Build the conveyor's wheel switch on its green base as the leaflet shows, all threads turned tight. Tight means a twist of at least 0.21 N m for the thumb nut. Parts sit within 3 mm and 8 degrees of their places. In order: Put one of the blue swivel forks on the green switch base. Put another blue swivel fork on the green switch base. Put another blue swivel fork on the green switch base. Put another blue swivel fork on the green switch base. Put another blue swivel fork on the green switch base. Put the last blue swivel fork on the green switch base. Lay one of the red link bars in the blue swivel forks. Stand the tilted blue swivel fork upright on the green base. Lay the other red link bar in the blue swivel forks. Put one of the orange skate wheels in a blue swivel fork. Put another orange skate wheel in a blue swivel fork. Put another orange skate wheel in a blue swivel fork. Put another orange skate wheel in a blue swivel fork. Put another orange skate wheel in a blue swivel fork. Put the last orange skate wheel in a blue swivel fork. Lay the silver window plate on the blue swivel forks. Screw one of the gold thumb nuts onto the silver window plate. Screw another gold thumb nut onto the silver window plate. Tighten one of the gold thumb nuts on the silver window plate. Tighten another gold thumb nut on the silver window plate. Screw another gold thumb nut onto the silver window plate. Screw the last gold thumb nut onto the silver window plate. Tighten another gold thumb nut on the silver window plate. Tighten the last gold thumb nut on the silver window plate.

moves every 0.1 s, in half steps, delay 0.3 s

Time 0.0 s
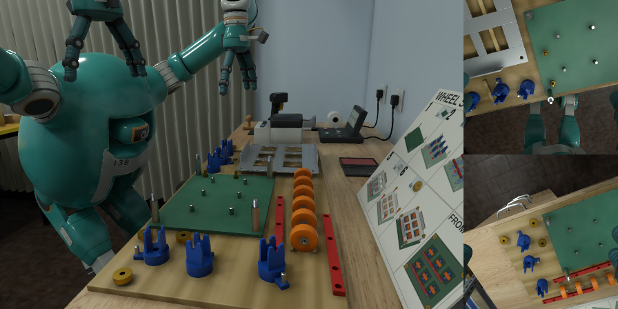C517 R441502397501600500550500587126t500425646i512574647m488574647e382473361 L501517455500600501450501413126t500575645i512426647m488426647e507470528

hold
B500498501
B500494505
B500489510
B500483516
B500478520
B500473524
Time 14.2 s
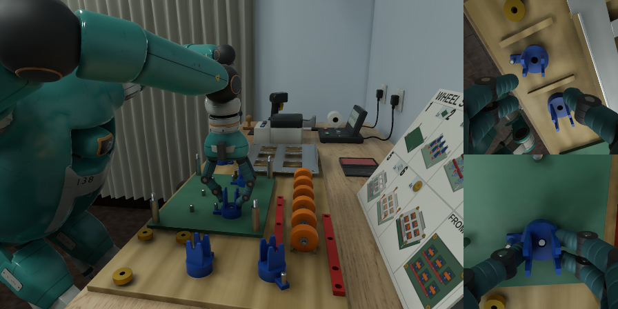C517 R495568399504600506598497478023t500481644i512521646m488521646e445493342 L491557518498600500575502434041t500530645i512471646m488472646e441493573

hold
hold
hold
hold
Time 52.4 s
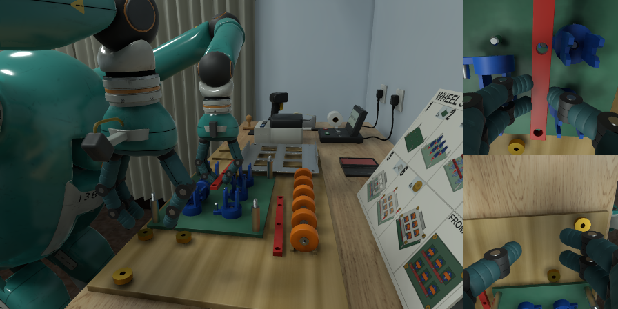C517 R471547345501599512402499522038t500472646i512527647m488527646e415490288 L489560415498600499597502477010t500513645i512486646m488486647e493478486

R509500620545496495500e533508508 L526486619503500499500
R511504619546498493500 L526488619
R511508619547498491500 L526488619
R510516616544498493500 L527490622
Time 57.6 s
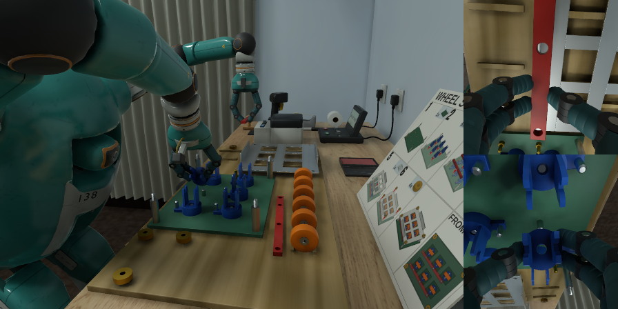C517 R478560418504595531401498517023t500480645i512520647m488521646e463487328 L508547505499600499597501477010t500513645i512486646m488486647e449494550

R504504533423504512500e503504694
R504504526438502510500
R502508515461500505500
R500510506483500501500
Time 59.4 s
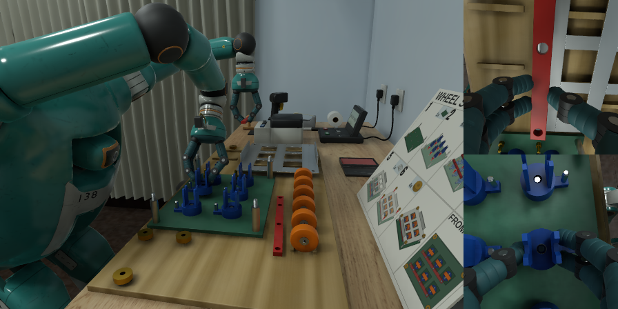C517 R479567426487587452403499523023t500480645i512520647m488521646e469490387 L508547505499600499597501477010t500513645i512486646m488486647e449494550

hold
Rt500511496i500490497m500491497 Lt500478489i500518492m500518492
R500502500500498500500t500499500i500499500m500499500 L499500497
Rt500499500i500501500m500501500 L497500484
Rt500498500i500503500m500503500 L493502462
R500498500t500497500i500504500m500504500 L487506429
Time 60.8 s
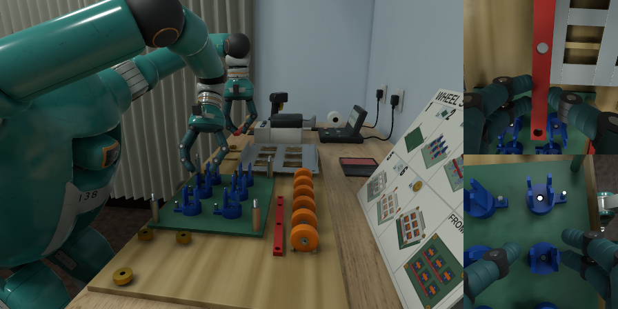C517 R478554419489589455403499523038t500472645i512527647m488527646e467477372 L500550468499600499597501477010t500513645i512486646m488486647e470483533

R487494374520500496500e452492343 L473510378500500500500
R487494374520500496500e437502346 L473510378
R486494376518502495500e422512352 L474516383
R486492376518502495500e405520360 L478534395
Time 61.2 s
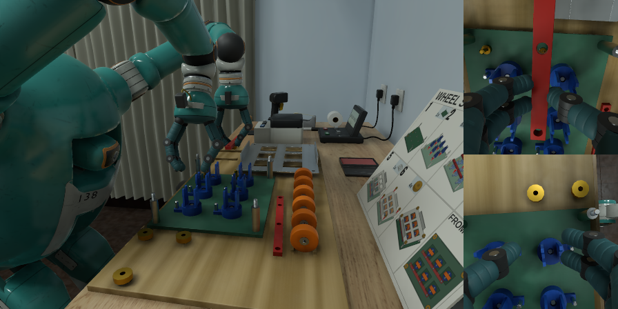C517 R476549396491594468403499523038t500472645i512527647m488527646e463472347 L495552445498600500597502477010t500513645i512486646m488486647e482478517

R486492376520500496500e390530369 L481552412
R487494374520500496500e377540382 L487560446
R487494379518500495500e375540405 L495554475
R489494394516500497500e387536431 L500534494
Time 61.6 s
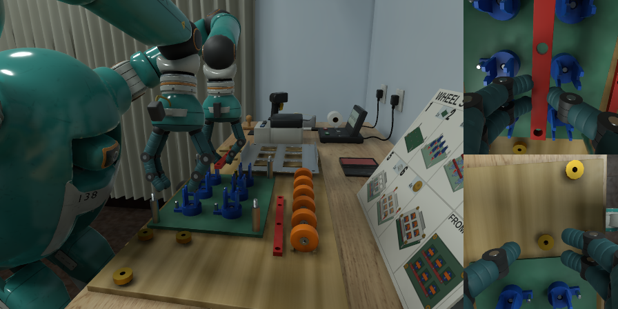C517 R473548369495598482403500523038t500472645i512527647m488527646e446474314 L490557420499600500597501477010t500513645i512486646m488486647e491475492

R491496414514500496500 L500514500
R496498446
R499498475503502499500
hold
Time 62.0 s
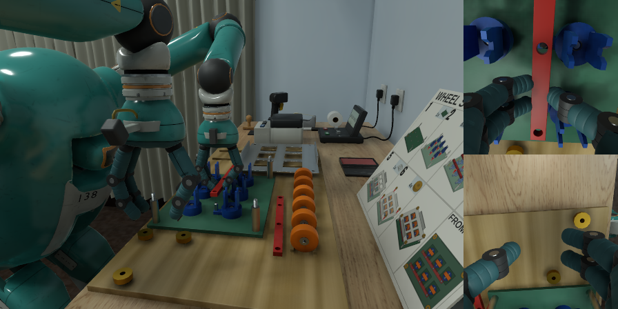C517 R470547342499600498403499523038t500472645i512527647m488527646e415484290 L488568412498600500597501477010t500513645i512486646m488486647e495480481

R500500500500500500500
R500500500
hold
L501500498502500501500
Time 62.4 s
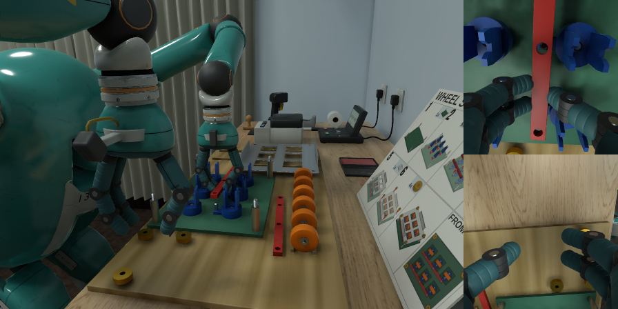C517 R470547336500600501403499524038t500472645i512527647m488527646e412485289 L488568412498600499597501477010t500513645i512486646m488486647e495480482

L501502498504500499500
L501504496509500499500
L501504496512500495500
L499506496514500496500
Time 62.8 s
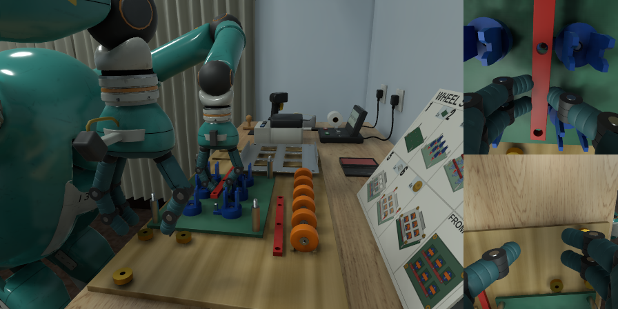C517 R470547336500600501403499523038t500472645i512527647m488527646e412485289 L488568412498600501597502477010t500513645i512486646m488486647e495480480

L499506496511500497500
L501506498509500499500
L501508498
L500510500
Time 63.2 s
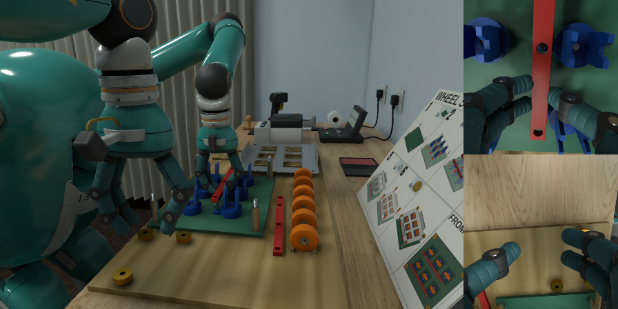C517 R470547336500600501403499523038t500472645i512527647m488527646e412485289 L488569412501600510597501477010t500513645i512486646m488486647e495480474

L499508502
L499506502
L501510503496500501500
L501516503493500502500
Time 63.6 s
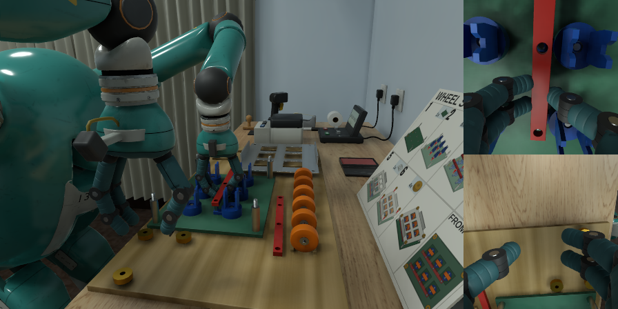C517 R470547336500600501403500523038t500472645i512527647m488527646e412485289 L488571412501599511597502477010t500513645i512486646m488486647e495481472

L501518503493500502500
L500514500494500500500
L500508500
hold
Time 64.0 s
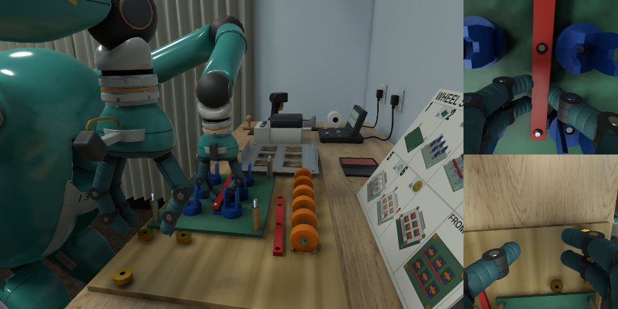C517 R470547336500600501403500523038t500472645i512527647m488527646e412485289 L488574412500600507597502477010t500513645i512486646m488486647e496483474

hold
R514506509t500505500i500494500m500495500 Lt500488495i500510496m500509496
R531514520 Lt500499500i500501500m500501500
R558524537500498500500 Lt500502500i500499500m500499500
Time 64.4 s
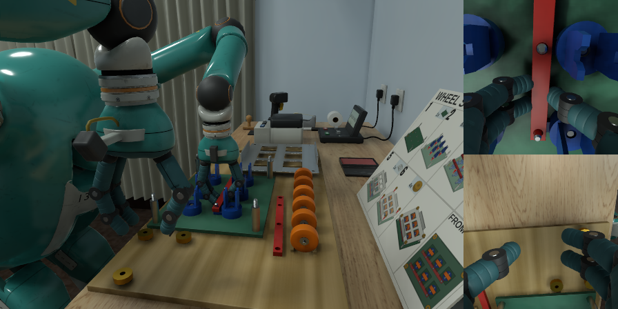C517 R470547336500600501403500523038t500472645i512527647m488527646e412485289 L488575412500600506597501477010t500513645i512486646m488486646e496483475

R581534550500496500500t500503499i500497499 Lt500502500i500497500m500497500
R595540559t500509497i500493497m500493498e605494552 L500496500t500503500i500496500m500496500
R599540560501498498500t500503499i500497499m500498499e603500559 L502486501t500505500i500495500m500495500
R599540560499496497500t500506499i500495499m500495499e597510564 L506458500497500501500i500497500
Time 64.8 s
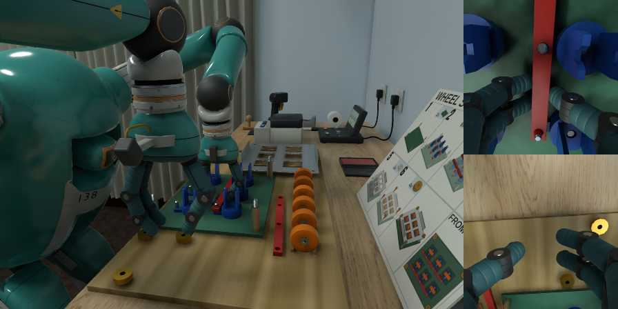C517 R482551344499600501402499522028t500477645i512522647m488522646e427484294 L488575412500600506597501477014t500516646i512484647m488484647e496483475

R595540559501496498500t500496502i500503501m500503501e591520566 L517432499497498501500m500498500
R585536551501498498500i500503501 L545420497497498501500
R569528542501498496500m500503501 L577426495497498501500
R540518525i500502501 L603454492495496503500
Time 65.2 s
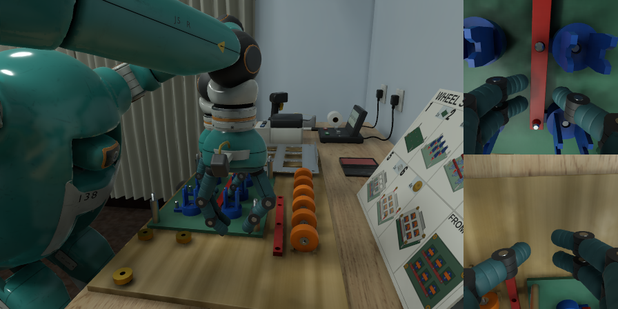C517 R500559355499600501402499520018t500483644i512517645m488518645e444485305 L489569412500600505597501478023t500520646i512480647m488480647e496482477

R516506509 L612488491495496503500
R504502501 L601524492495498503500
L577548495497498501500
L545556497498498499500e511530485
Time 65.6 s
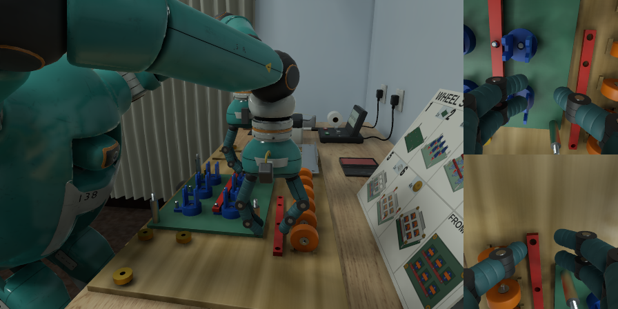C517 R513564363500600501402500519025t500478645i512521647m488521646e457490316 L511557410498600502598503480024t500521646i512480647m488480647e495481480

L517548499
L503526499
L500510500
hold
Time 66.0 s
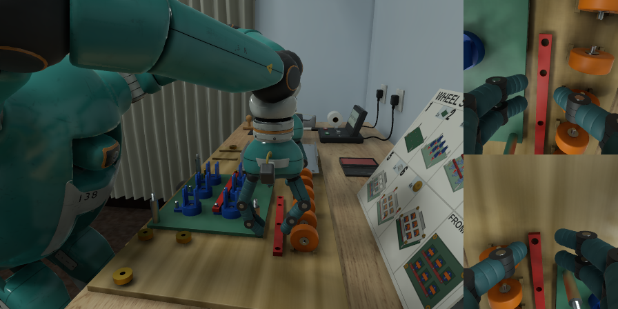C517 R513564363501600501402501519025t500478645i512521647m488521646e457490316 L522567409496600500598503481024t500521646i512480647m488480647e498488477

hold
L504510499501500498500
L508522496
L505536497503498499500
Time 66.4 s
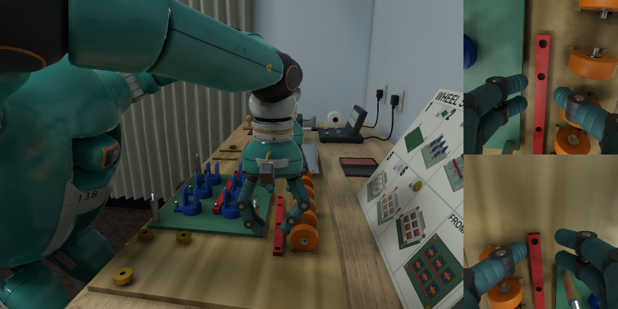C517 R513564363501600501402501519025t500478645i512521647m488521646e457490316 L522568409497600500598503481024t500521646i512480647m488480647e498489477

L503540499
L503530499500500500500
L504518499500502500500
L509508499500508500500
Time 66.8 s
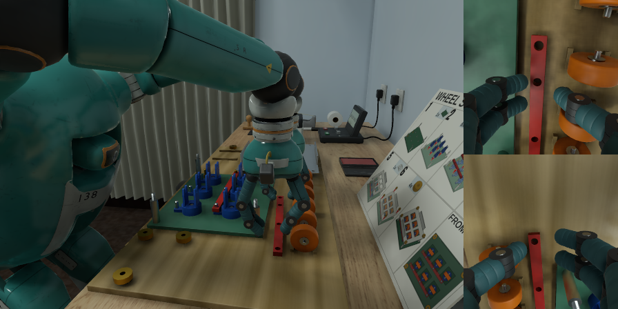C517 R513564363501600501402501519025t500478645i512521647m488521646e457490316 L523575409498600501598502482024t500521646i512480647m488480647e499492475

L514502496500512500500
L516500495500514500500
L514500496500514500500
L507502498500510500500
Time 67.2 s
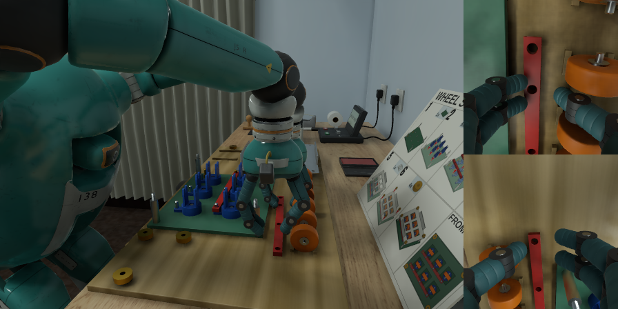C517 R513564363501600501402501519025t500478645i512521647m488521646e457490316 L525577408498600501597502477024t500521646i512480647m488480647e500495474

L499504502
L495508503i500503500
L495512503i500502500
L497516501
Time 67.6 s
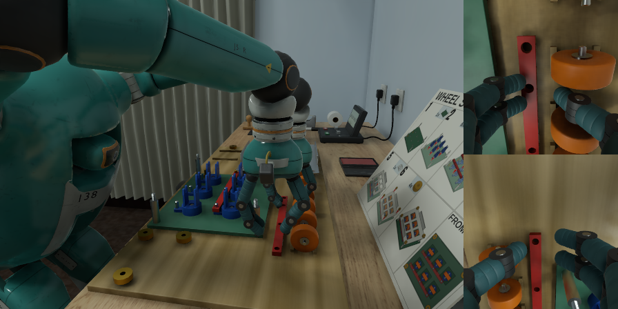C517 R513564363501600501402501519025t500478645i512521647m488521646e457490316 L526577408498600501595503470024t500521646i512479647m488480647e500496473

L499518502t500495500i500499501m500504500
Lt500494500i500498501m500505500
Lt500494500i500497502m500505500
L502516501t500494500i500496502m500499500
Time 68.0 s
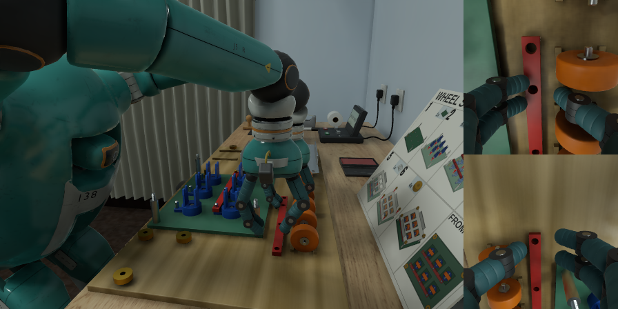C517 R512564363501600501402501519025t500478645i512521647m488521646e457490316 L525578408498600502595503470022t500520646i512482645m488480647e500496473

Lt500494499
Lt500494499
R503500499 Lt500495500
Lt500496500i500495502
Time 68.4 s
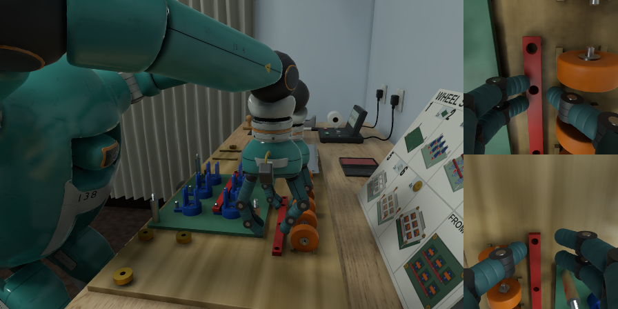C517 R512564363501600501402501519025t500478645i512521647m488521646e457490316 L525578408497600502595503470014t500512646i512482644m488481647e500496473

Lt500498500m500501499
Lt500499499i500498502m500504499
Lt500497498i500500502m500505499
hold
Lm500505499
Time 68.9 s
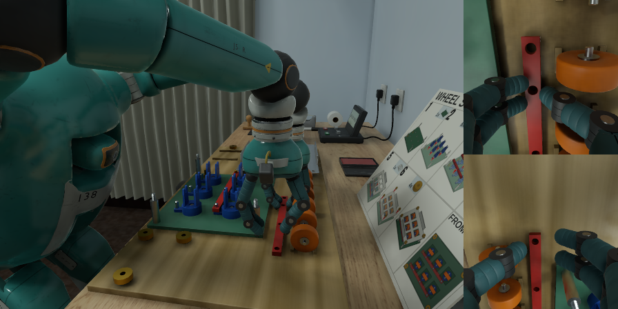C517 R513564363501600501402501519025t500478645i512521647m488521646e457490316 L525578408497600502595503470007t500506644i512482644m488481646e500496473

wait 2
L502510501
R502502501503500499500 L502508501
R503502499507502498500 L502504501
R501504498509502497500 L502502501
R500504500511502497500 Lt500498499i500500501
R500502500511502497500 L500502500m500504499
R501502498511504497500 L501496498503500497500
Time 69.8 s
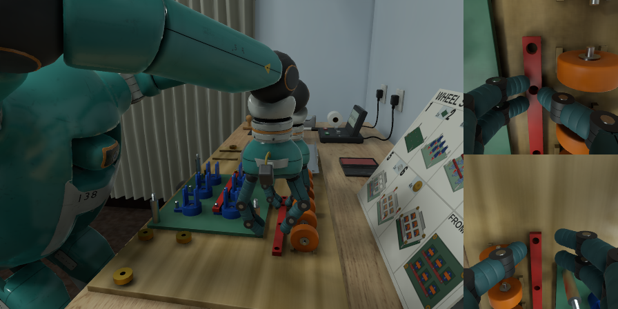C517 R513564363502600505402501520025t500478645i512521647m488521646e455491314 L525578408497600502595503470006t500505644i512482645m488482646e500496473

R501504498511504497500 L499486496510500495500t500498500i500500501m500504499
R501504498514502496500 L498476493514500494500t500498499i500502500m500504499
R500504500514502496500 L497472491518500495500t500497499i500503499m500504499
R499504497511502497500 L497470491519500493500t500496499i500504499m500504499
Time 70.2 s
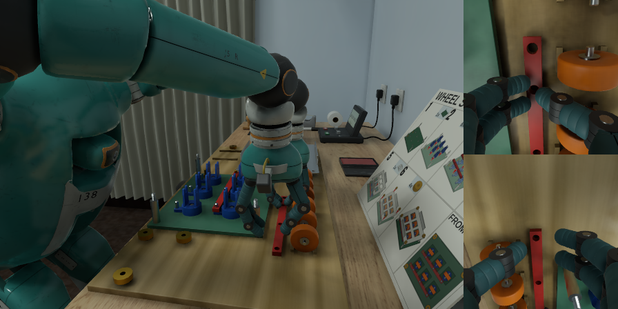C517 R513565363504599512402502521025t500478645i512521647m488521646e453492311 L525578408498600503595503470003t500504643i512482645m488484646e500495473

R501502498511502497500 L497470491519500493500t500503503i500502501m500501501
R500502500511504497500e489504488 L497470489519500493500i500501502m500501502
R500504500511504497500 L496472486518498495500i500502502m500501502
R500502500509502497500 L495478488514498496500t500502501i500504501m500503501
